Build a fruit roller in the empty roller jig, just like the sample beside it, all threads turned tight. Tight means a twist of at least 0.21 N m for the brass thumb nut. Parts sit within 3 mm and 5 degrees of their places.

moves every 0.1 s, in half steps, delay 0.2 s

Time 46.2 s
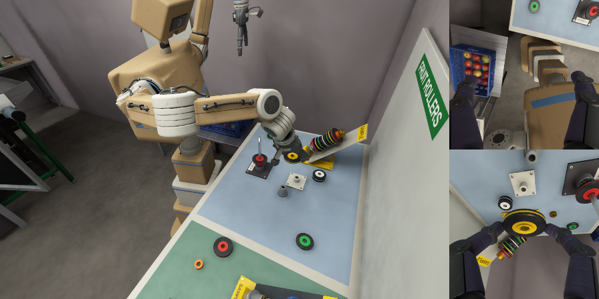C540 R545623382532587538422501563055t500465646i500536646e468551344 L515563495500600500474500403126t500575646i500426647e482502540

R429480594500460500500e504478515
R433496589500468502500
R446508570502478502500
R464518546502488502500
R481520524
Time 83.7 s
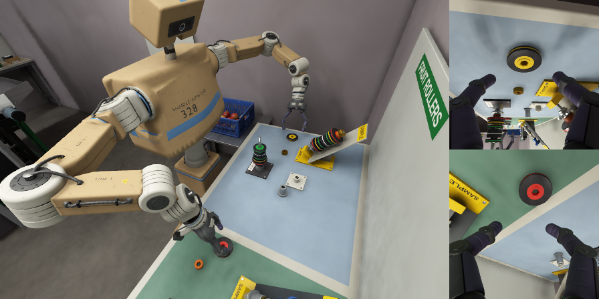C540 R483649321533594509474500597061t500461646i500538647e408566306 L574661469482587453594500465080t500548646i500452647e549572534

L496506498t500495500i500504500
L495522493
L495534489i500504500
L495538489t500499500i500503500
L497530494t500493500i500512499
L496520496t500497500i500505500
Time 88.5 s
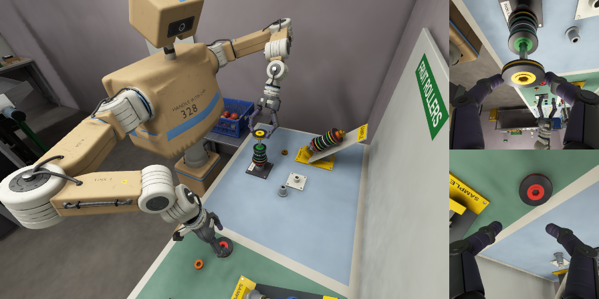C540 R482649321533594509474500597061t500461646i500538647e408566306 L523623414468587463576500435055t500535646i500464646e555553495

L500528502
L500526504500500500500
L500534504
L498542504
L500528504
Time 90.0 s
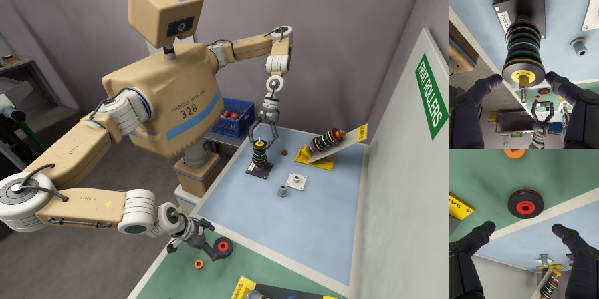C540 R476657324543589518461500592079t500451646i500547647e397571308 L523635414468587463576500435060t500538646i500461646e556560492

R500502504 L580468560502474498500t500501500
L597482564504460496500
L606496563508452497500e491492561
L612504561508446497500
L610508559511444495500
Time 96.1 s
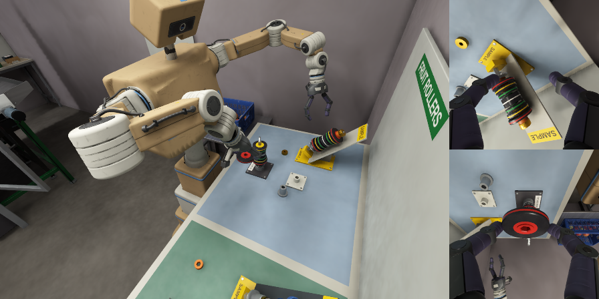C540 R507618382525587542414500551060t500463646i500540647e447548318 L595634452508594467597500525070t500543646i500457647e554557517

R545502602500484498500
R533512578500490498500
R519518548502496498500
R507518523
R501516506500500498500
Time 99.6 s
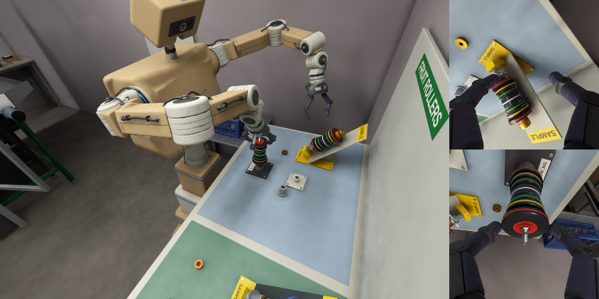C540 R522632413517587546406500534066t500460646i500542647e474555341 L595634452508594467597500525070t500543646i500457647e554557517

R453482416500502500500e441484433
R441498403500506500500i500499500
R435512398500508500500
R434522394500508502500
R435526398502506502500
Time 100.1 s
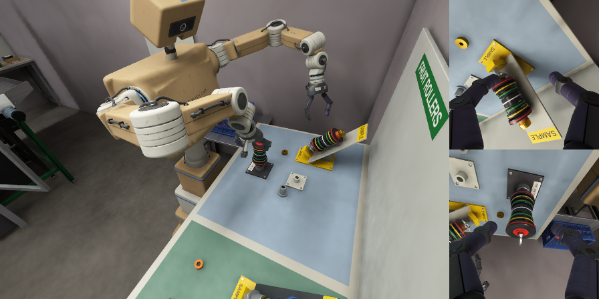C540 R513627395518587545407501536076t500454646i500546647e461551326 L595634452508594467597500525070t500543646i500457647e554557517

R433528400500508500500e404522447
R431530397500510500500e400520458
R435530400500510502500
R433532398500510502500
R433532398500510500500
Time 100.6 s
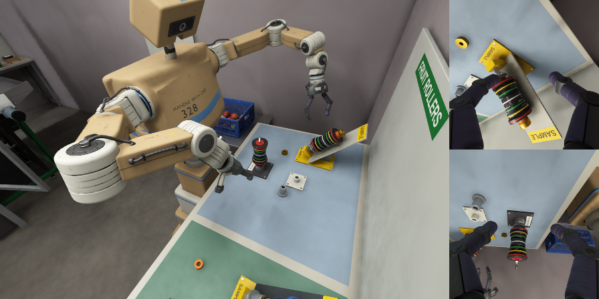C540 R495634367522587544410501544075t500454646i500546647e433557310 L595634452508594467597500525070t500543646i500457647e554557517

R435532402500508500500
R435536400500508502500
R437536400498508500500
R437536402498510500500
R437538404498508502500
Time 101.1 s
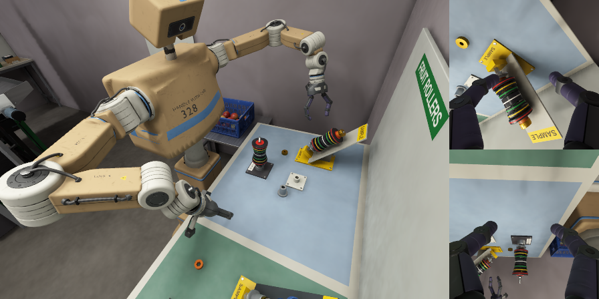C540 R477643340526586543414500552075t500454646i500546647e406565306 L595634452508594467597500525070t500543646i500457647e554557517

R442540411500506502500
R449540420500506500500
R461536441
R476530465
R490524485
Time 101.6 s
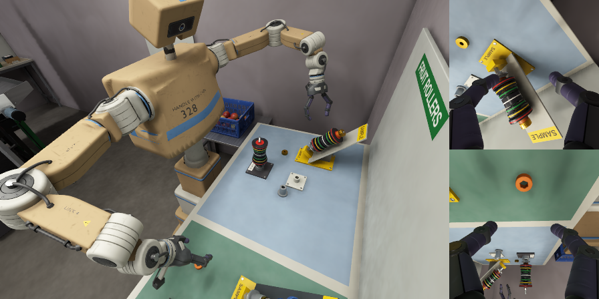C540 R462653316529586542418499557075t500454646i500546647e395570308 L595634452508594467597500525070t500543646i500457647e554557517

R498516498
R500508502
hold
hold
hold
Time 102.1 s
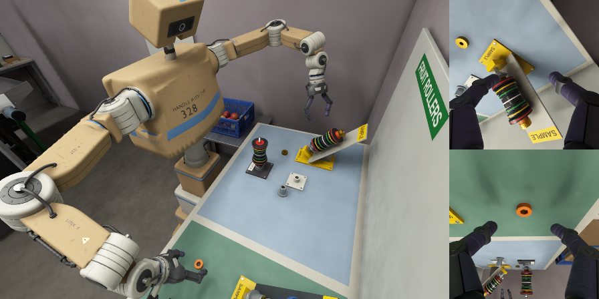C540 R458661309529586541418500558075t500454646i500546647e397571308 L595634452508594467597500525070t500543646i500457647e554557517

hold
hold
R502496504
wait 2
R500496504
hold
R500500502t500506500i500494500
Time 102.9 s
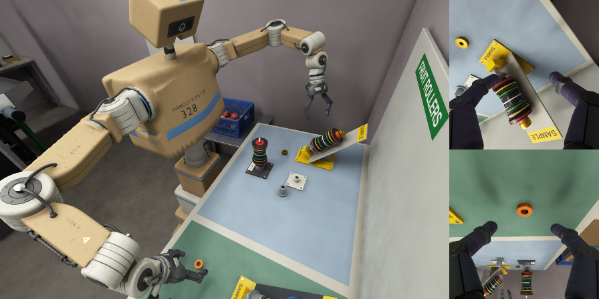C540 R458661309529586541418500558075t500454646i500546647e397571308 L595634452508594467597500525070t500543646i500457647e554557517

R501514506t500512500i500488500
R505530513t500512500i500488500
R507536513t500512500i500488500
R505536513t500501500i500498500
R503524508t500505499i500492498
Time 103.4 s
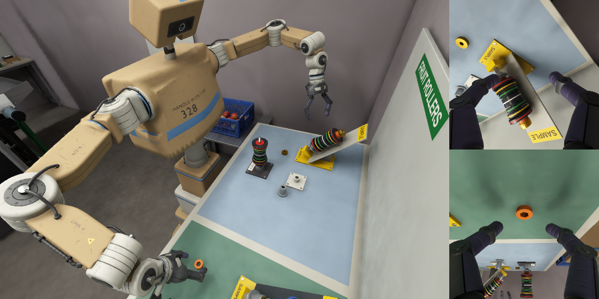C540 R459665311529586541418500558056t500464646i500537647e398572307 L595634452508594467597500525070t500543646i500457647e554557517

R501514506t500505500i500495500
Rt500505500
Rt500502500i500497500
Rt500509498i500486497
Rt500515496i500478493
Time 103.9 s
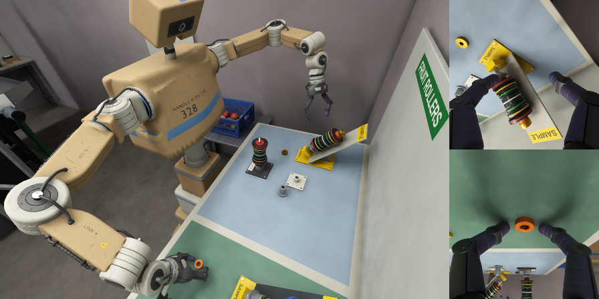C540 R460671312529586541418500558039t500472646i500528646e401575307 L595634452508594467597500525070t500543646i500457647e554557517

Rt500509498i500487497
R500498502t500508498i500489497
R500500502t500504499i500495499
Rt500502500i500497500
R498498502t500503500i500495499
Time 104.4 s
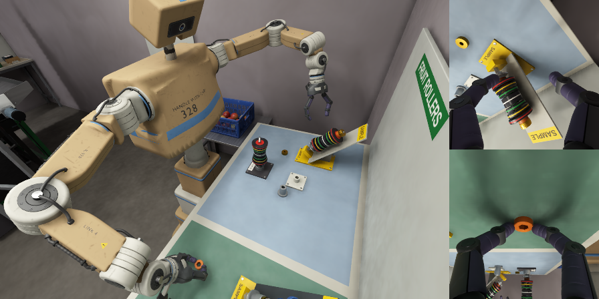C540 R460671312529586541418500558023t500479645i500519645e401575307 L595634452508594467597500525070t500543646i500457647e554557517

R498490502t500505499i500492498
R498480504t500507498i500490497
R503460506t500505498i500492497
R511440511500498500500t500503499i500497499
R535426532500494500500i500496499
R558420553500492500500t500505498i500494498e529470495
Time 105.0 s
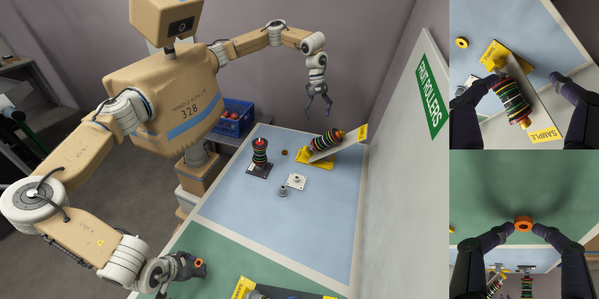C540 R460667313529586541419500558023t500479645i500518645e399573307 L595634452508594467597500525070t500543646i500457647e554557517

R573426569500490500500t500506498i500491497
R579432580500488500500t500504499i500493498
R578442588500486500500t500503499i500495498
R576446591502486500500t500502500i500496499
R574450595502486500500t500505499i500494499
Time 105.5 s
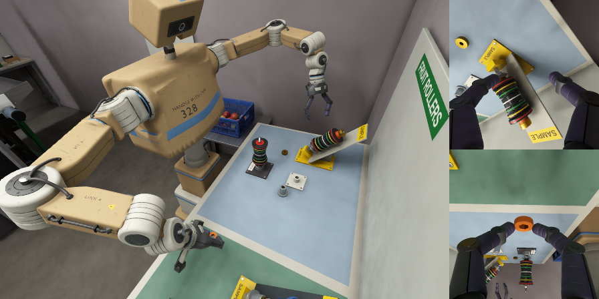C540 R476648326526587542414500552023t500479645i500519645e407566306 L595634452508594467597500525070t500543646i500457647e554557517

R571452597500486500500e595470515
R569454601500486498500
R565456602502486498500i500492498
R560458604502486498500t500505499i500491497
R558458605502486498500i500492498
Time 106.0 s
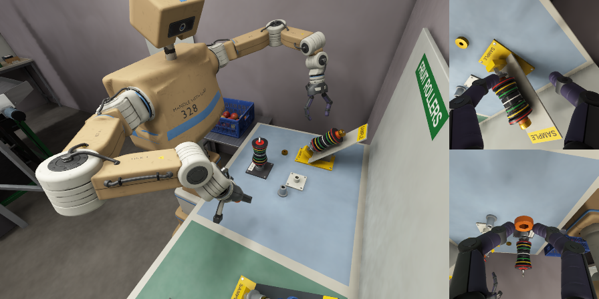C540 R497635352520587545408500540023t500479645i500519646e430559308 L595634452508594467597500525070t500543646i500457647e554557517

R554462607500486500500i500492497
R550462610500486500500i500493498e589476563
R543464612500488498500e579476568
R539466613502490498500e574480575
R531470612502490498500
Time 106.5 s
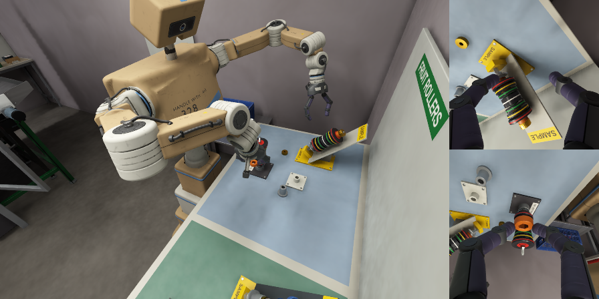C540 R513625381513587548404499527023t500479646i500519646e455553321 L595634452508594467597500525070t500543646i500457647e554557517

R524474607500492498500i500492497
R512486584500496498500
R503496559
R499506530
R497510512i500492498
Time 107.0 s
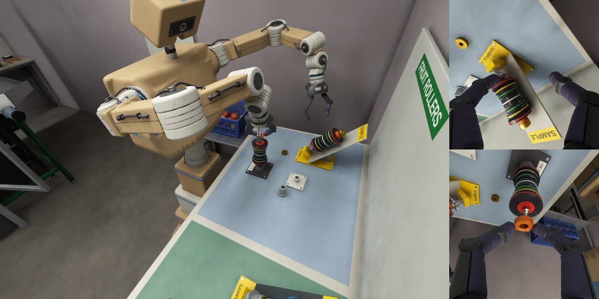C540 R522619409509587549402500519023t500479646i500519646e472549340 L595634453508594467597500525070t500543646i500457647e554557517

R496508502
R496502500
hold
hold
hold
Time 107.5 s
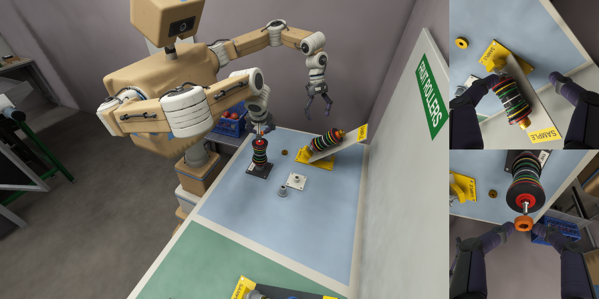C540 R523621414510587549402500519023t500479646i500519646e474551342 L595634452508594467597500525070t500543646i500457647e554557517

hold
R494498497
R493498495
hold
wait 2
R496502500498500504500
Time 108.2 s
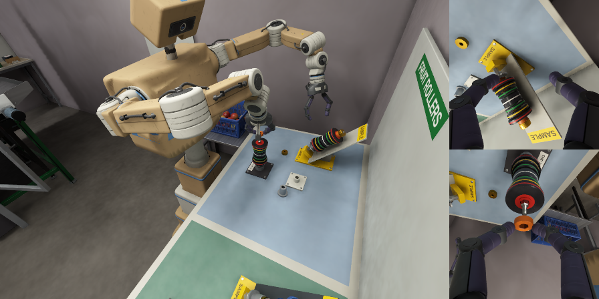C540 R522621413510587549402500519023t500479646i500519646e474551342 L595634452508594467597500525070t500543646i500457647e554557517

R496508500497502506500
R496518500498502504500
R496526500498502502500
R496526500
R496522500
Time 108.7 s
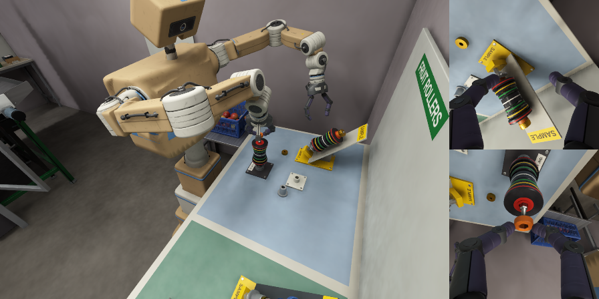C540 R522623413508588548402498520023t500479646i500519646e475552343 L595634453508594467597500525070t500543646i500457647e554557517

R496518500
R496516500500500500500
R496510500
hold
hold
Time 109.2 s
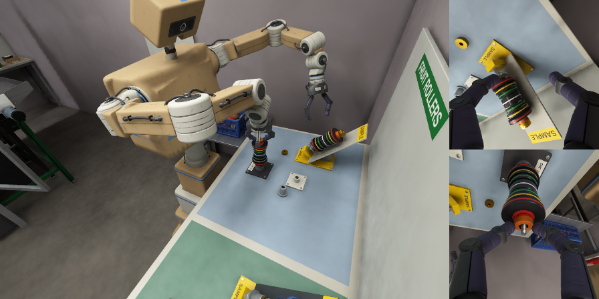C540 R522630413507588547402497520023t500479646i500519646e476556344 L595634452508594467597500525070t500543646i500457647e554557517

hold
R496496498t500503499i500496498 L473508493498500498500t500495500i500505500
R496494498t500499500i500499500 L449520488496502498500
R496488500t500498500i500502500 L427532484494504499500t500495500i500505500
R496480498t500496500i500504500 L412540478490504499500t500499500i500501500
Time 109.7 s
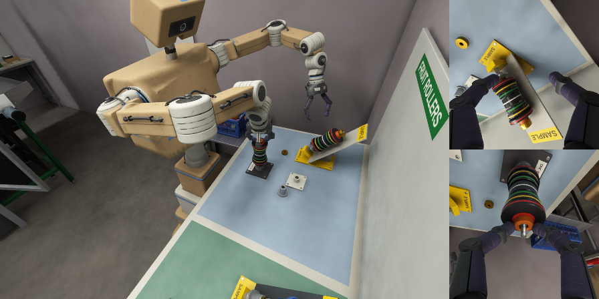C540 R522630413507588547402497520023t500479646i500519646e476556343 L593635452509594466597500525068t500542646i500458647e554558518

R494470481t500494500i500508500 L406546475488506497500t500495499i500507499
R488464460t500495500i500507500 L408546475486508496500t500498500i500503500
R476470433498504500500 L410550474486506498500t500493499i500509499
R464482411498510500500 L412554474488506499500t500500501i500500501e500536504
R456502394496516500500 L428552476490506499500t500501500
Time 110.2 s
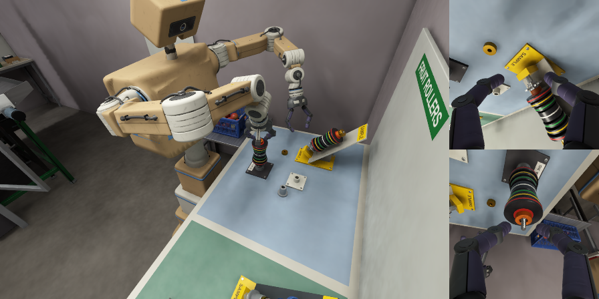C540 R521625409508588547402497521036t500473646i500525646e473553340 L571646447509590458598499520054t500536646i500465646e552566526

R452518390494518499500 L452544480492504499500
R451528388494522501500e425510433 L473536487i500498500
R450532392494524503500e424512441 L491522493
R448534391494526503500e422516447 L496510498
R450534392492526501500
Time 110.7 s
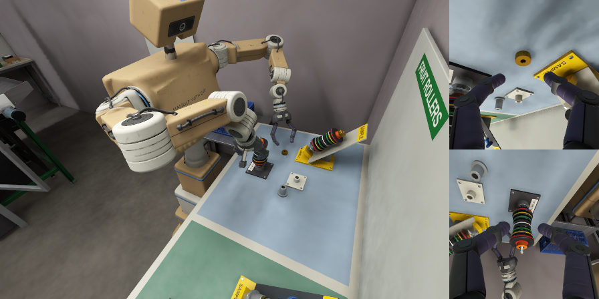C540 R510626381515590542406499535039t500472646i500527646e455553321 L556660441508587451599500517054t500536646i500465647e552575526

R448536389492526501500
R448536391494526503500
R450538392493526505500
R452538392493524505500
R454536396494520503500
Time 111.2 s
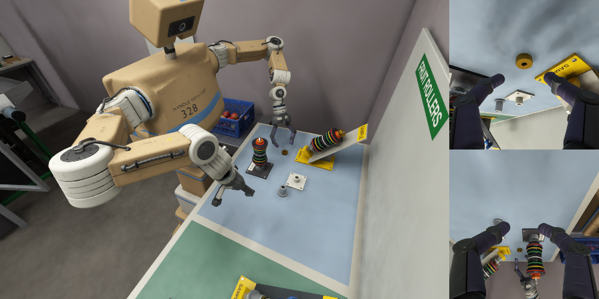C540 R497636352523592532418500557039t500472646i500527646e431559309 L555661440508587451599500517055t500536646i500465647e552576525

R457534402496516504500e449512490
R466526426496510502500
R476518447498506502500
R484512468
R490506481
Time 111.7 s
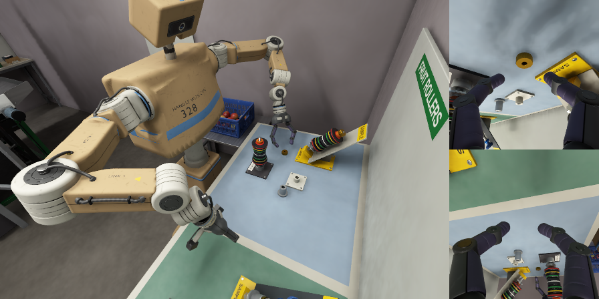C540 R485646325524594525429500570039t500472646i500527646e416563306 L555661440508587451599500517055t500536646i500465647e552576525

hold
hold
R498496502
hold
L500500502t500495500i500505500
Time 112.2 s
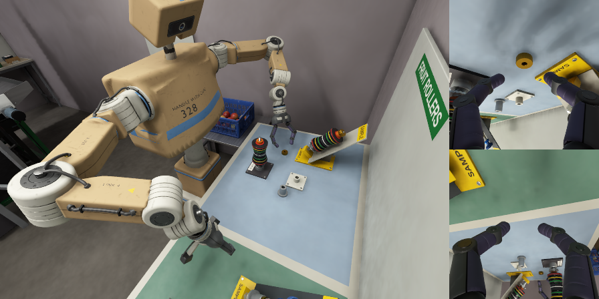C540 R482649320524594525430499571039t500472646i500527646e414564306 L555661440508587451599500517055t500536646i500465647e552576525

L500514496
L501530492t500495500i500505500
L501536490t500495500i500505500
L501534490t500496499i500507498
L501526494t500498500i500503500
L498514498t500494499i500509498
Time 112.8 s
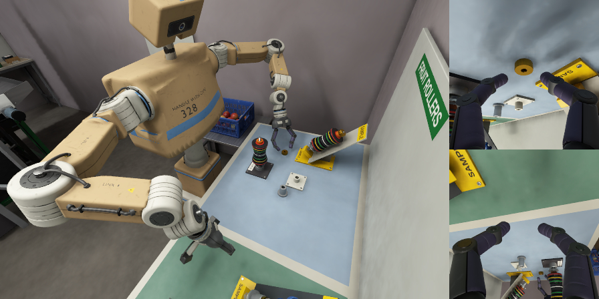C540 R482649320524594524430499571039t500472646i500527646e414564306 L556667438508587451599500517044t500530646i500470647e553579522

L498504500t500500501i500500501
L500500502i500498501
L500498502t500503501i500496501
hold
Lt500495500i500505500
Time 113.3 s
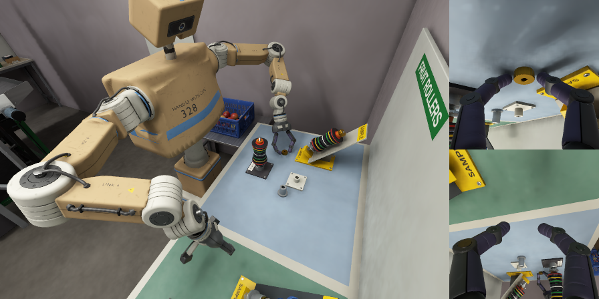C540 R482649320524594524430500571039t500472646i500527646e414564306 L556671437508587451599500517035t500526646i500475646e553582521

Lt500497500i500503500
Lt500493498i500511497
L498494502t500488496i500518494
L498484502t500487495i500519493
L498464502500502500500t500491498i500511497
L496442500500506500500t500495499i500506499
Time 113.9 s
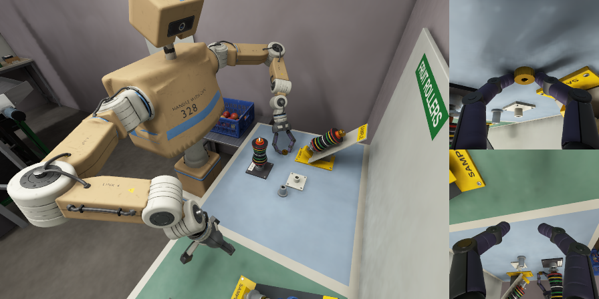C540 R482649320524594525430499571039t500472646i500527646e414564306 L556671437508587451599500517026t500522645i500480645e553582521

L491416495500514500500i500507498e506446503
L483396488500520500500t500494498i500510497
L474390483500524500500t500492498i500512496
L466390478500528500500t500491497i500514495
L459398473500530500500t500489496i500516494
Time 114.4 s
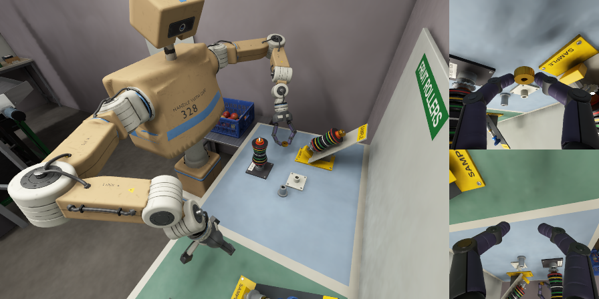C540 R482649320524594524430499571039t500472646i500527646e413565306 L554654436504587450600500508026t500522645i500480646e554571522

L454400466500532500500t500488496i500517494
L446406462500530502500e501440456
L437414456502530502500
L427432449500528500500t500489496
L422450445500524500500
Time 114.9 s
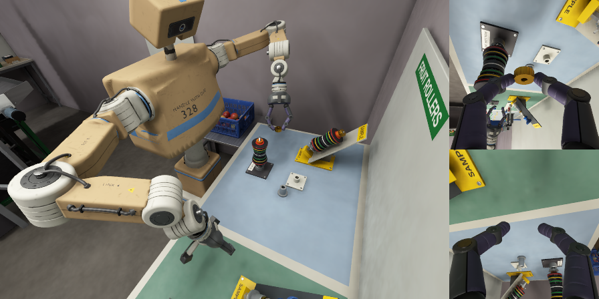C540 R482649320524594524430499571039t500472646i500527646e414565306 L542626428491586450598499481025t500521645i500480646e554556516

L429480452500518502500
L448510466500512502500
L470522482
L488520497498502500500
L496510504t500491497i500515495
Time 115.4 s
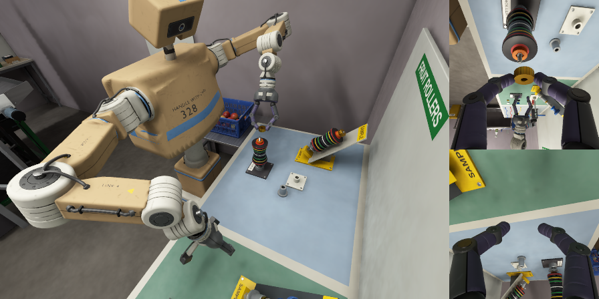C540 R482649319524594525430499571039t500472646i500527646e414565306 L524618415481587454593500462025t500521645i500480646e554548499

L498502504t500495498i500509497
Lt500496499i500507498
hold
hold
Li500506498
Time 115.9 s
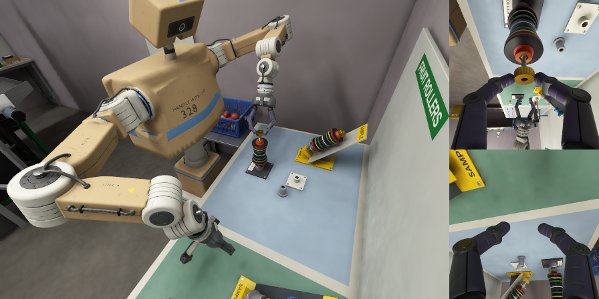C540 R482649319524594524430500571039t500472646i500527646e414565306 L522621415481587454592500461026t500522645i500480646e554550497

L502498504
hold
L500496504
L500496504t500494498i500508498
hold
hold
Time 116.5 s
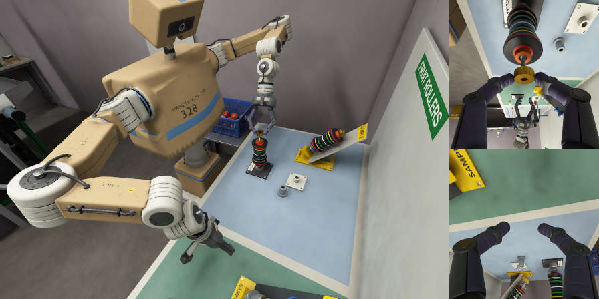C540 R482649319524594525430499571039t500472646i500527646e414565306 L523621415481587454592500461026t500522646i500479646e555550498

L498506502
L496516502502500500500
L496516502
L498514502
L500514504
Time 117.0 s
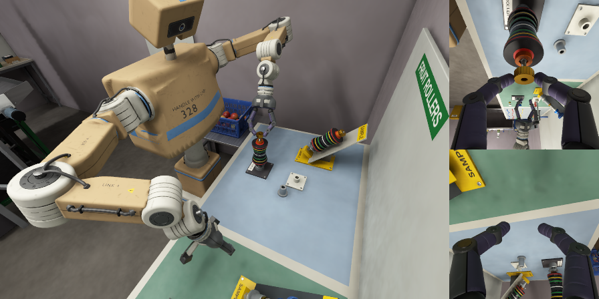C540 R482649319524594525430499571039t500472646i500527646e414565306 L523623414481587455592500461026t500522645i500479646e555551497

L500514504i500509497e500506496
L498508504t500493498i500511496
Lt500491498i500513496
Lt500490497i500515495
L500498504t500489496i500517494
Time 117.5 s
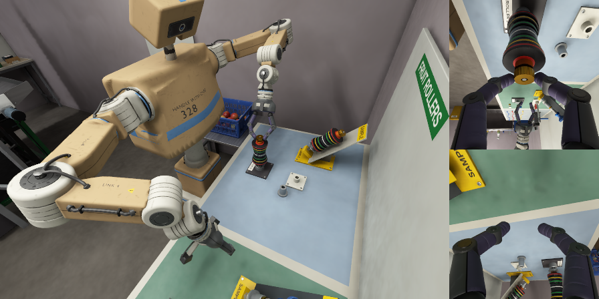C540 R482649319524594525430499571039t500472646i500527646e414565306 L522627414481587455592500461026t500522645i500480646e555553496

L500498504500504500500t500488495i500519493
L502498502502522498500t500488496
L502498500507546495500
L500498496520576484500
L499498494530596471500e458436376
L495496493529604457500
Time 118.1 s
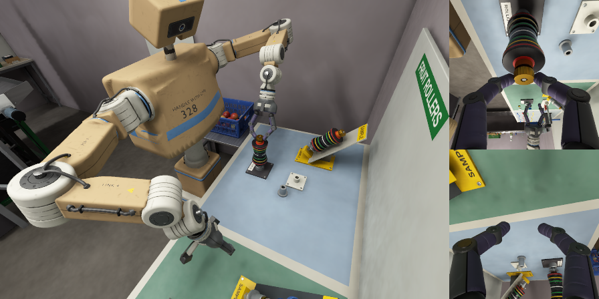C540 R482649320524594524430499571039t500472646i500527646e414565306 L523627414475588460584500446025t500521645i500480646e555553494

R498498502 L494496497522606450500
L494498501511610457500
L496498504502614468500
L499498506498618482500
L500498504499618494500e475476489
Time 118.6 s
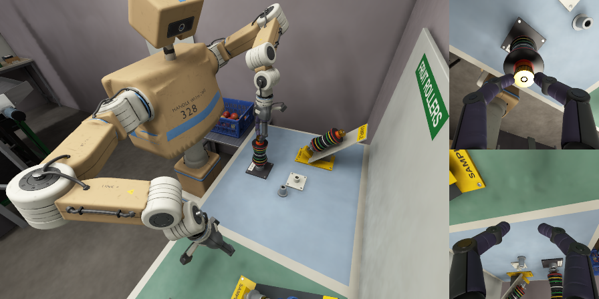C540 R482649319524594525430499571039t500472646i500527646e414565306 L522627414492600499505499400024t500521645i500480646e539536465

L500498502498618500500
L500498502498620500500
L500498502500620500500
L498498502500614500500
L498498502500590500500e481484494
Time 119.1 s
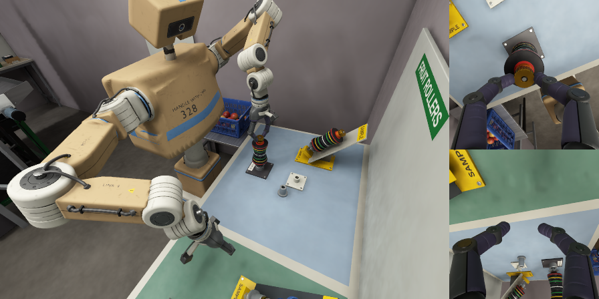C540 R482649320524594525430499571039t500472646i500527646e414565306 L523627414500600500413500451024t500521645i500480646e532529463

L500498504500566500500
L500498504498536500500
L500498504498512500500
L500498504
hold
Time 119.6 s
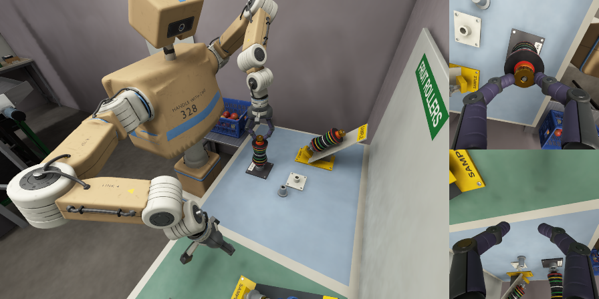C540 R482649319524594525430499571039t500472646i500527646e414565306 L522627414500600500402500522024t500521646i500480646e529526462

Lt500491497i500514495
L498498502500498500500t500497499i500505499
L498498502500492500500t500501500i500499500
L500498504500472500500t500503500i500497500
L500500504500448500500t500503500i500497500
L498500502498422500500
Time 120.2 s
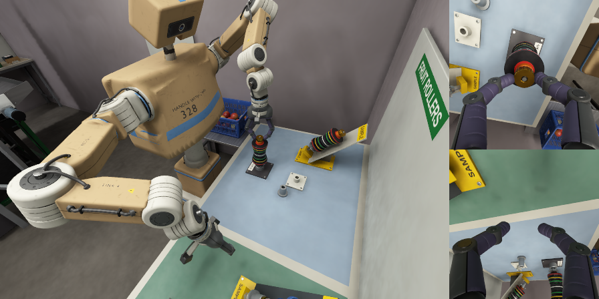C540 R482649319524594525430499571039t500472646i500527646e414565306 L522627414500600500402500520027t500522646i500479646e529526462

L500498504498402500500i500498500
L500498504500394500500t500501500i500498500
L500498504500392500500t500501500
L498498504500390500500t500501500
L498498504500392500500i500499500e508514497
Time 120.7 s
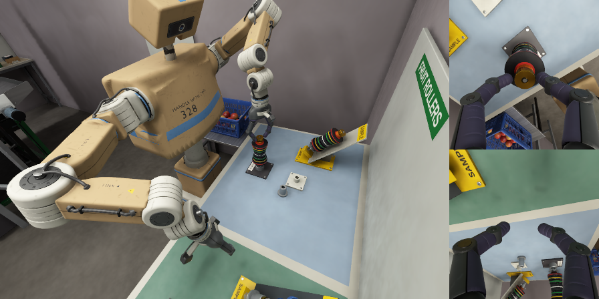C540 R482649319524594525430499571039t500472646i500527646e414565306 L523627414500600500414500448033t500525646i500476646e533530463

L498498502500392500500
L500498502500390500500
L500498504500392500500
L500498504500392500500
L500498504500388500500
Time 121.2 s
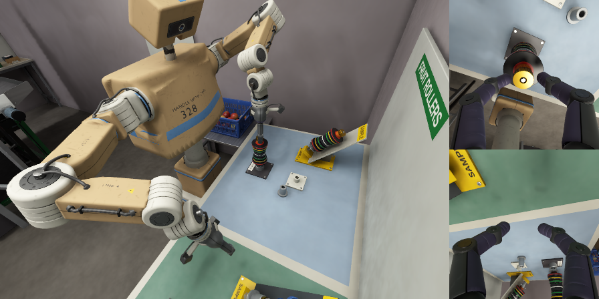C540 R482649319524594525430499571039t500472646i500527646e414565306 L522627414500600500500500400035t500526646i500474646e536534463

L498498504500392500500
L498498504500390500500e503510494
L498498504500392500500e495496495
L498498504500392500500
L500498504500392500500e496498496
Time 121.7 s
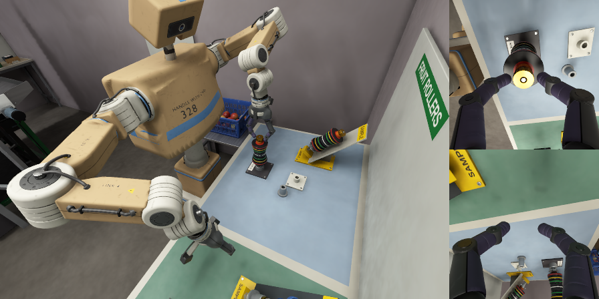C540 R482649319524594525430499571039t500472646i500527646e414565306 L522627414500600500586500448035t500526646i500474646e539539463

L500498502500390500500
L500498502500392500500e500506496
L500498504500392500500e496498498
L500498504500390500500
L498498504498390500500e498498498
